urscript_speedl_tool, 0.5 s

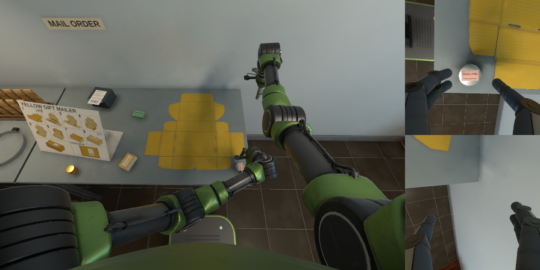R 289 679 707, 7 84 54, -8 -54 84, 126, tips 0 -75 146, 12 74 147, -12 74 147. L 204 850 320, -18 98 10, 1 -10 99, 70, tips 0 43 146, 12 -43 147, -12 -43 147. Base. Head 0 60. Camera 924, 0 87 50, 100 0 0

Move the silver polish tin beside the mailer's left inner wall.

speedl(in_tool([0.000, 0.000, 0.000, 0.00, 0.00, 0.00]), a=5) # right
rq_move(0) # right
set_thumb([0.000, 0.000, 0.000]) # right
set_index([0.000, 0.000, 0.000]) # right
set_middle([0.000, 0.000, 0.000]) # right
speedl(in_tool([-0.013, -0.007, 0.066, 0.00, 0.00, 0.00]), a=5) # left
rq_move(131) # left
set_thumb([0.000, -0.003, -0.001]) # left
set_index([0.000, 0.003, 0.000]) # left
set_middle([0.000, 0.003, 0.000]) # left
set_base([0.000, 0.000, 0.000])
set_head([0.00, 0.00])
